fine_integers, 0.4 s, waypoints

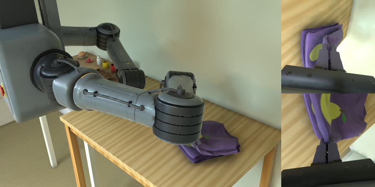R 434 -321 103, 41 1 -91, 89 -22 40, 8. L 465 -178 99, 76 -27 -59, 57 -15 81, 8. Base. Camera -162 -980 777, 45 76 -47, 85 -53 -5
43369,-32106,10342,22146,17792,4868,833,46482,-17833,9917,18258,13665,6444,837,0,0,0

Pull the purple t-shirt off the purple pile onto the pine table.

52754,-33647,22149,19376,16697,7170,690,55429,-19431,21982,18274,14563,6425,740,2,10,0
